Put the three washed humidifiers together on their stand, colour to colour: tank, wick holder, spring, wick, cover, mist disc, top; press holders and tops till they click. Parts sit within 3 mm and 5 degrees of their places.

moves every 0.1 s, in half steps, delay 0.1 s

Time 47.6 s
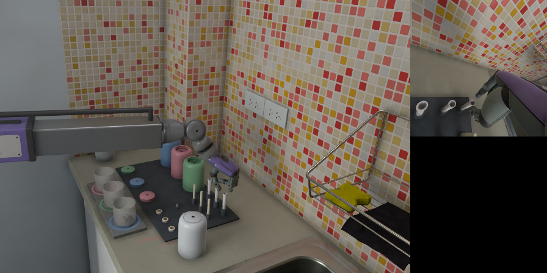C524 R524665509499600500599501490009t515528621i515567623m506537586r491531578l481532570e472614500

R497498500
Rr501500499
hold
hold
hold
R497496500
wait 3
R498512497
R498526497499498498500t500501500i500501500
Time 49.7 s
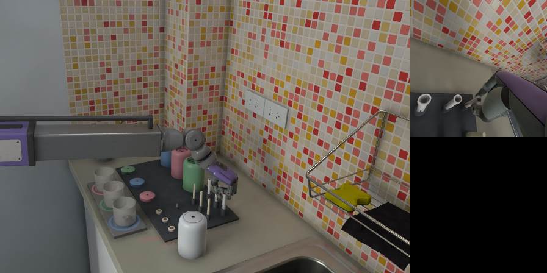C524 R523672509500600500600500490000t515537622i516564622m506537587r492531578l482532571e471620500

Rt500500499i500499500
Rt501505498i501495499m500499499r500500499l501500499
Rt501508497i501493499m500498496r500499496l501499496
Rl502499496
Rm500498496r500499496l502499496
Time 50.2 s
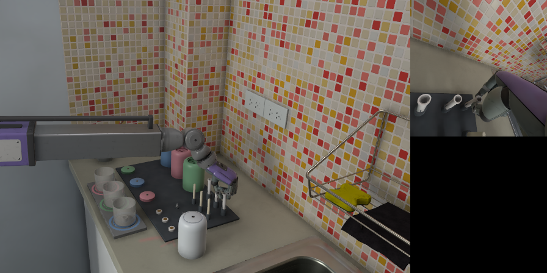C524 R523672509500600500600500490000t515539622i516562622m506536585r492531576l482532568e471620500

R499484498m500498496r500499496l501499496
R500464500m500498496r500499496l501499496
R497442500500502500500m501499496r500499496l501499496
R494430499500506500500m501499496r500499496l501500497
R480428497500512500500m500499496r500499496
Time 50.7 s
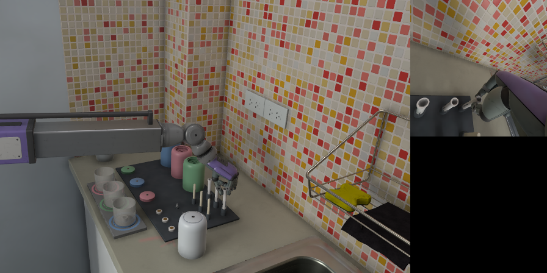C524 R523664509500600500599500489000t515538622i516561622m507534580r492529571l483530562e471612501

R461432494500516500500m500499496r500499496l500501498
R438444491500522500500m500499496
R419460488500528500500t502508497m500499496r500500497
R407474489500532500500
R404480488500534500500
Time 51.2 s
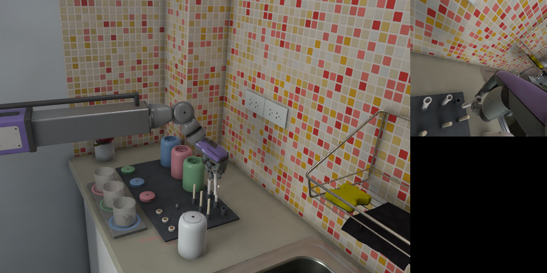C524 R510651507501600500596500472000t515538622i516561622m507533574r492529567l483531559e456602503

R404482488498536501500
R404482488500538503500
R417492489500532503500
R438506491498524501500
R464514494498514501500
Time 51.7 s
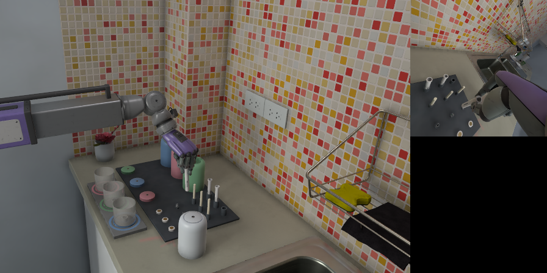C524 R488648505500600500584500445000t515538622i516561622m507532573r492529567l483531559e439600506

R483510497
hold
hold
hold
R475498493501500502500
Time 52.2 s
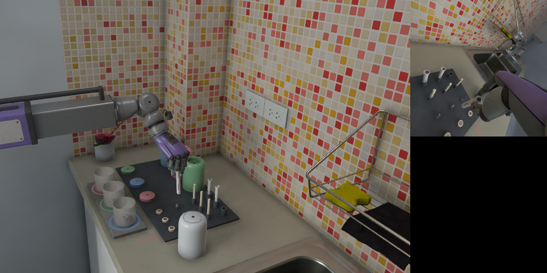C524 R485650504500600500581500442000t515538622i516561622m507532573r492529567l483531559e437601507

R448496486
R419496478501500502500
R403496472501500504500
R394496471
R391496471502500506500
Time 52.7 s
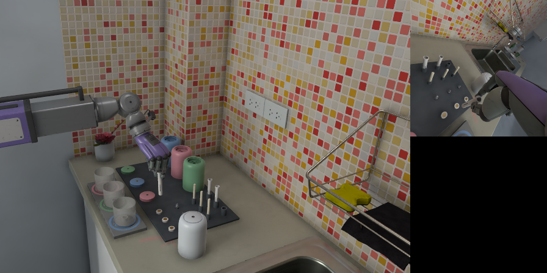C524 R466649499498600501581502442000t515538622i516561622m507532573r492529567l483531559e419600501

R391498471
R398504473501500504500
R426530480501500504500
R456560488
R484576495
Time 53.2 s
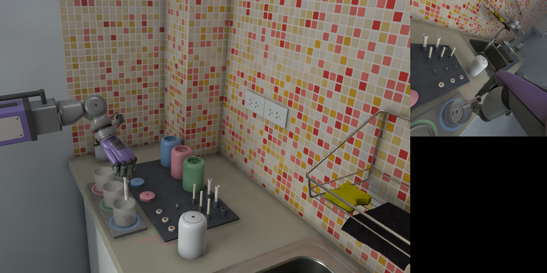C524 R445655494495600502581505442000t515538622i516561622m507532573r492529567l483531559e400605494

R496572498
R502554499
R499534498
R499522498
R499518498
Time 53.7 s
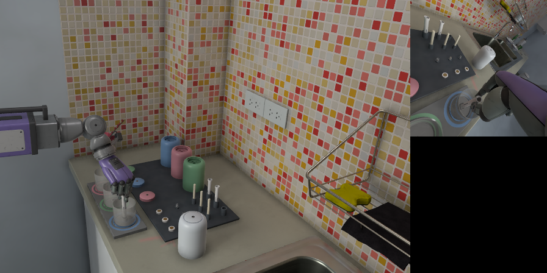C524 R444668494495600502581505442000t515538622i516561622m507532573r492529567l483531559e400615494

hold
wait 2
R500500500t500506498i500496499m500500499
Rt500502500i500499500m500500499
Rt500499500i500501500m500500501r500500501
Rm500500501r500500499
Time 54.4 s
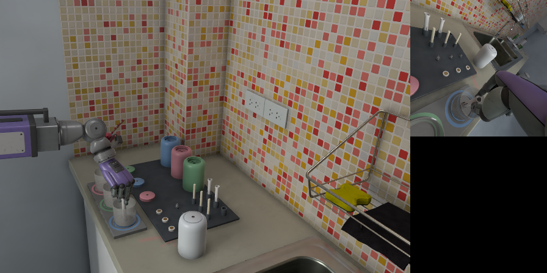C524 R444670494495600502581505442000t515538623i516562622m507532573r492529567l483531559e400616494

Rt500499499i500501500r500500499
Ri500501500r500500499
Rt500497500i499503501
Rt500492500i499506501m500501503r500500503l500500502
Rt500491500i499506500m500502505l499501504
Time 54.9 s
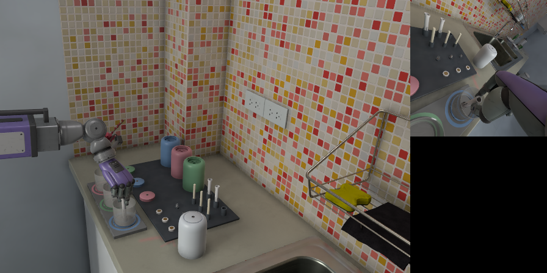C524 R444669494495600502581505442000t515535622i515564622m507533574r492529567l483531559e400616494

Ri500504500m500502506r499500503l499500508
Ri500501500m500502505r499500503l500501505
Rr499501503
Rm500501503r500501503l501500505
Rm500501503r500501503l500500505
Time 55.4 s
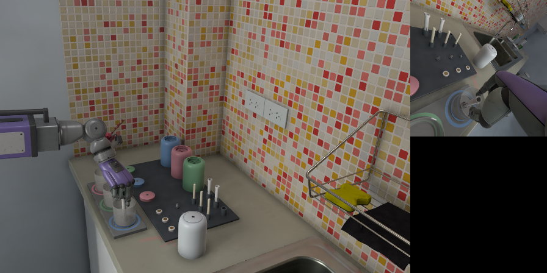C524 R444669494495600502581505442010t515527622i515569623m507535581r492529573l482532565e400616494

Rr500501503
Rm500501502r500501502
Rm500500503r500501502l500501502
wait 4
R502500499l501500500
hold
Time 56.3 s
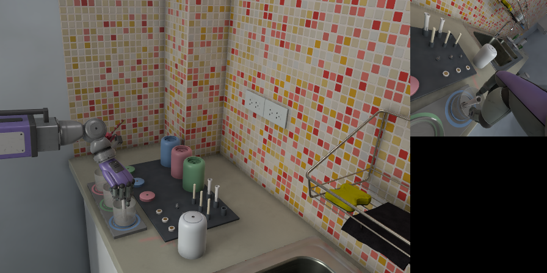C524 R444670494495600502581505442010t515527622i515569623m507536586r492531578l482532571e400616494

hold
hold
R497480500499500496500
R496462501497500492500
R486464511497500492500
R477482519498502494500
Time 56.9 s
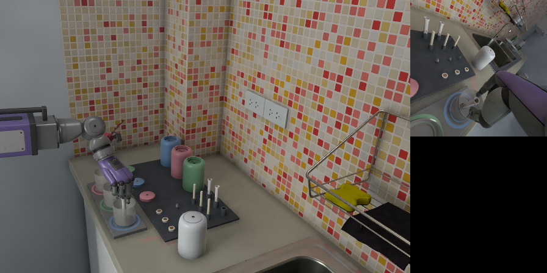C524 R444665494498600501581502442010t515527622i515569623m507536586r492531578l482532570e397613495

R480502517
R489516508
R497522502
R497524500i500499500
hold
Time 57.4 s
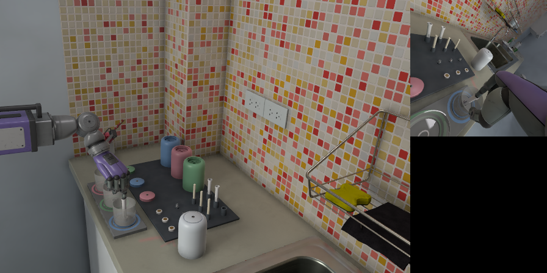C524 R441665497501600500581499441011t515527622i515570623m507536586r492531578l482532570e394614498

R500524500i500498500
R500524500i500497500
hold
Ri501497500
R500510500
